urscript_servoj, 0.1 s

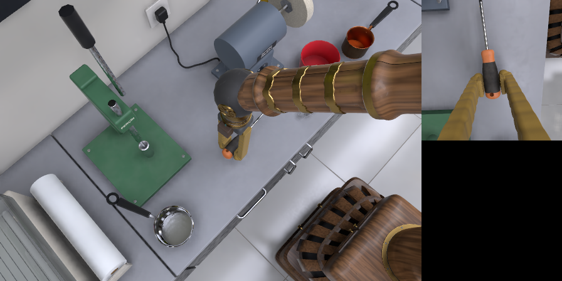R joints -17 13 121 2 45 100, 633 192 62, 1 3 -100, -100 -9 -1, 31. Camera 425 416 968, 28 -20 -94, -70 -71 -5
servoj([-0.2921, 0.2288, 2.1052, 0.0310, 0.7902, 1.7507])
rq_move(198)

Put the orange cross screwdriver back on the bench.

servoj([-0.2967, 0.2569, 2.1176, 0.0028, 0.7662, 1.7811])
rq_move(255)
